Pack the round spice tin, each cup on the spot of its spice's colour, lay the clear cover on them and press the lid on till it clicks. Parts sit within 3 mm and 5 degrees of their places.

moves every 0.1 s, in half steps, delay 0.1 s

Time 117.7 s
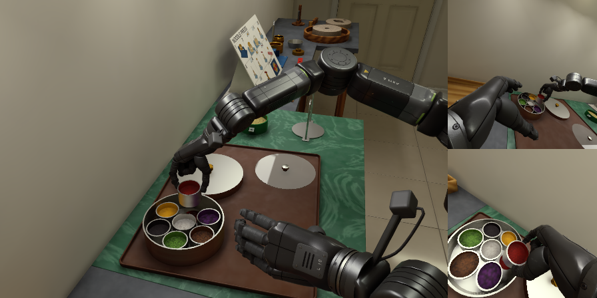C532 R475637431497599486403501524033t515514625i515580625m507545563r490543556l478541551e567581476 L518599358491550586597524496096t515512623i521394624m504394625r487393622l472396602e579645282

hold
R505500502497504503500
R508504504493510505500
R508510504491512505500
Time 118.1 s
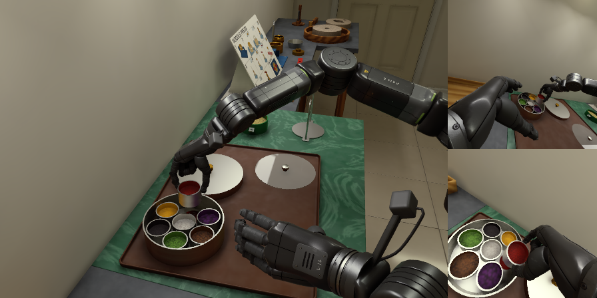C532 R475638432496599485403500525033t515514625i514579625m507545563r490543556l478541551e567581476 L518599358491550586597524496096t515512623i521394624m504394625r487393622l472396602e579645282

R505518502
R504524501t502522496i503479496
R503524501
R503516501
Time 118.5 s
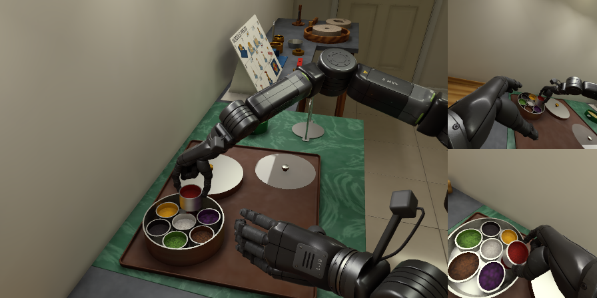C532 R476642432494598482404499529033t515514624i515580625m507545563r490543556l478541551e567582478 L518599358491550586597524496096t515512623i521394624m504394625r487393622l472396602e579645282

R503508501t501523496i502477496
Rt502524495i502476495
hold
hold
R502504499t502523496i502477496
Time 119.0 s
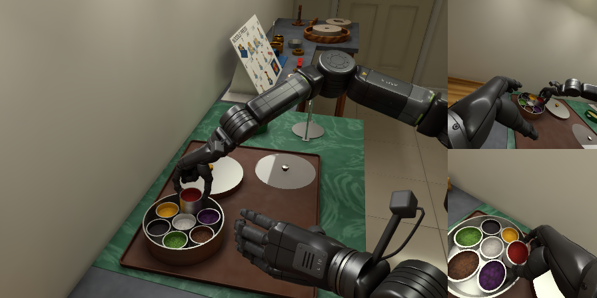C532 R476644432494598482404499529033t515514624i515579625m507545563r490543556l478541551e567584478 L518599358491550586597524496096t515512623i521394624m504394625r487393622l472396602e579645282

R500512500i502478496
R502520499
R503524501501500497500t502521496i502479496
R503526501i502480497
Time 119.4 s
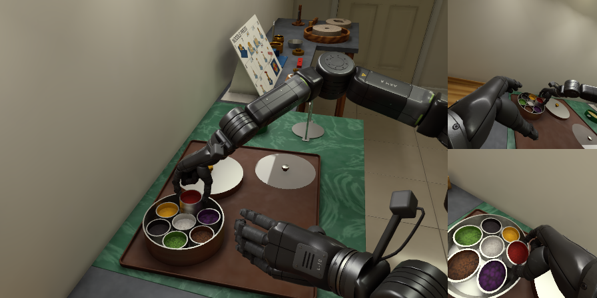C532 R475646432494598482404499529033t515514624i515579625m507545563r490543556l478541551e567585478 L518599358491550586597524496096t515512623i521394624m504394625r487393622l472396602e579645282

R503526501t502520497
R502520499
R502512499t501521496i502478496
R502504499
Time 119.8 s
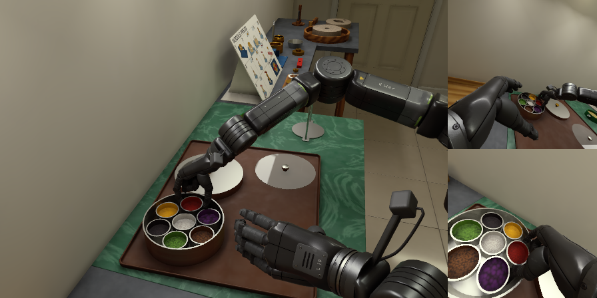C532 R476652432495598483404500529033t515514624i515580625m507545563r490543556l478541551e566588478 L518599358491550586597524496096t515512623i521394624m504394625r487393622l472396602e579645282

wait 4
Rt501511499i501488499
Rt500501500i500499500
Rt500499500i500501500
Rt500499500i500501500
Rt500498500i500502500
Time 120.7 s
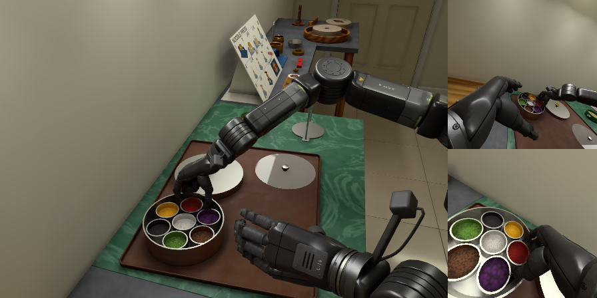C532 R476652432495598483404500529036t515512624i515582625m507545563r490543556l478541551e566588478 L518599358491550586597524496096t515512623i521394624m504394625r487393622l472396602e579645282

Rt500497500i500502500
Rt500496500i500504500m500499504r500499502l500499503
Ri500502500m500499506r500498506
Rm500500506r500499505l501498506
Rt501500500m500500506l501499503
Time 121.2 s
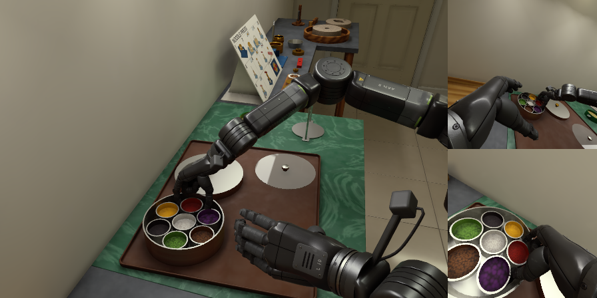C532 R476652432495598483404500529041t514509624i514585625m507544566r490542559l478541553e566588478 L518599358491550586597524496096t515512623i521394624m504394625r487393622l472396602e579645282

Rm500500505r500500502
Rm500499504r500500502l500500502
Rr500500502
Rr500500502
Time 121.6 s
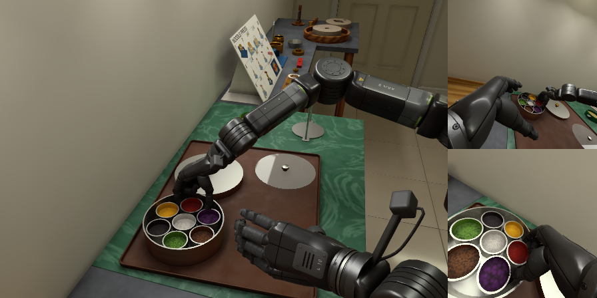C532 R476652432495598483404500529041t515509624i514585625m507543573r490541563l478539557e566588478 L518599358491550586597524496096t515512623i521394624m504394625r487393622l472396602e579645282

R503486501m500500501r500500502l501500502
R503466501
R503448501r500499501e503474497
R502446499r500499501
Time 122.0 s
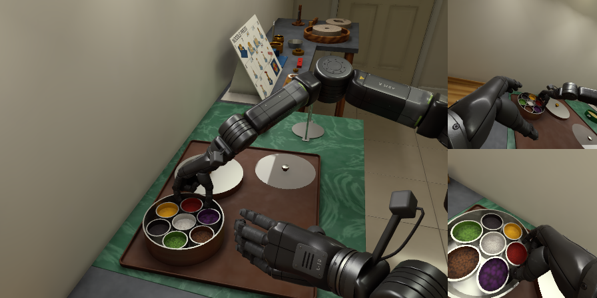C532 R476649432495598483404500529040t515509624i514585625m507543574r490541565l479539559e566587478 L518599358491550586597524496096t515512623i521394624m504394625r487393622l472396602e579645282

R502458499
hold
hold
hold
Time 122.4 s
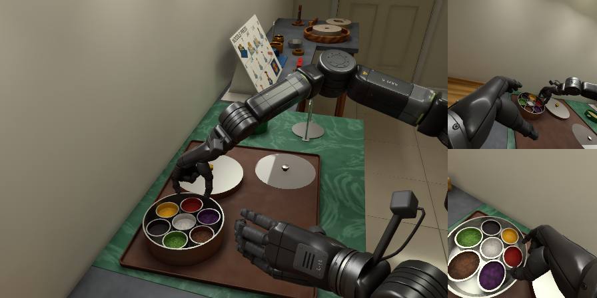C532 R476642432495598483404500529040t515509624i514585625m507543574r490540566l479539559e567583478 L518599358491550586597524496096t515512623i521394624m504394625r487393622l472396602e579645282

hold
hold
R520496514504500501500t500505500i501495500
R540494528510496499500t500511500i501489500
R565492545516494498500t499511500i500488500
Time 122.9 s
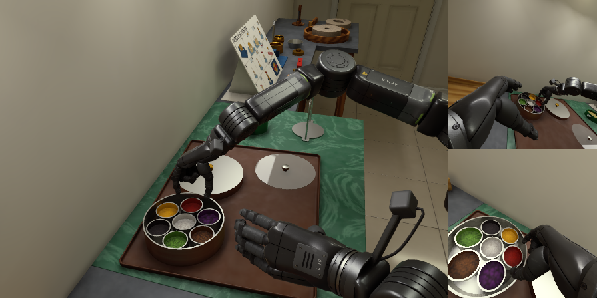C532 R476643432495599484404500529039t516510624i515584625m507543574r490540566l479539559e567583478 L518599358491550586597524496096t515512623i521394624m504394625r487393622l472396602e579645282

R583492555520492497500t500510500i500490500e548476557
R595494564524490496500t500502500i500495500e558472562
R598494567526488495500t500502500i500497500
R598496567525488493500t500499500
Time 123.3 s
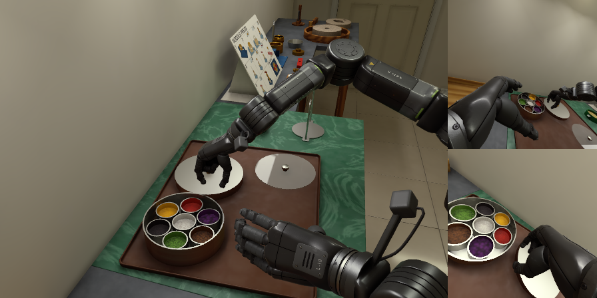C532 R491641443497600496403498525021t515521625i515571625m507543574r490540566l479539559e576578489 L518599358491550586597524496096t515512623i521394624m504394625r487393622l472396602e579645282

R598494567525490493500t500509498i501490498m500500499r500500499l500500499
R598494567526490495500t500502500i500499500m499500500r500500501l500500501e571492556
R600492567526490495500t500507499i500495499r500500499l501500500e574498554
R600494567526488495500t500498501i499505501r500500501l500500501e576514554
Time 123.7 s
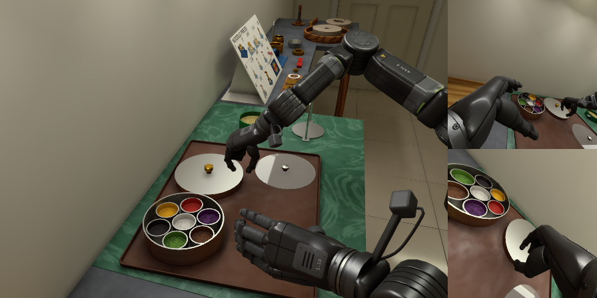C532 R509641456499599513402497517013t515526624i516565625m506543574r490540566l479539559e589577501 L518599358491550586597524496096t515512623i521394624m504394625r487393622l472396602e579645282

R600496567525490493500e579534557
R598504567525490493500e583542554
R595514564526490495500e583552549
R581538554524490496500e568556537
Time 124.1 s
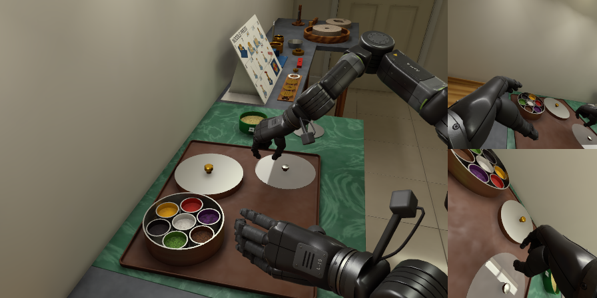C532 R528640470501596529400498510017t515524625i515569626m506543574r490540566l479539560e605581512 L518599358491550586597524496096t515512623i521394624m504394625r487393622l472396602e579645282

R563554541521492495500
R541554526513494495500
R527542516e520532510
R513522508e513524506
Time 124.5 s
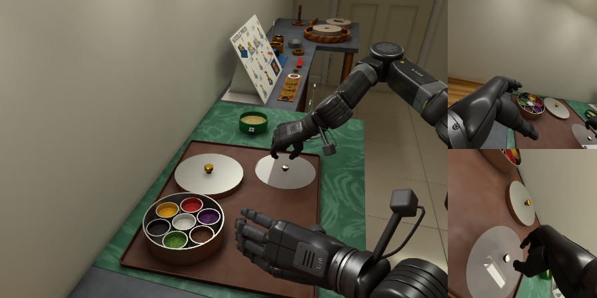C532 R541649479501591541400500504017t515524625i515569626m506543574r490540567l479539560e616591518 L518599358491550586597524496096t515512623i521394624m504394625r487393622l472396602e579645283

hold
hold
hold
hold
hold
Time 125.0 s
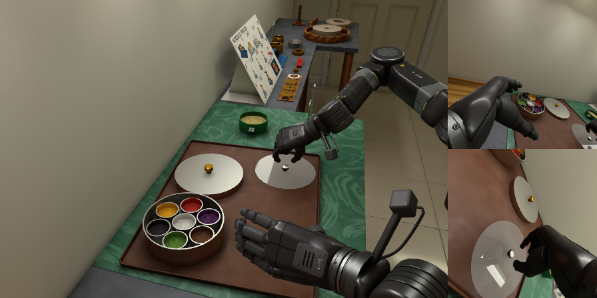C532 R542652480501591542400500503017t515524625i515569626m506543574r490540567l479539560e618594518 L518599358491550586597524496096t515512623i521394624m504394625r487393622l472396602e579645283

R501510497
R499522498
R501530497502500499500
R499526498
R501516497
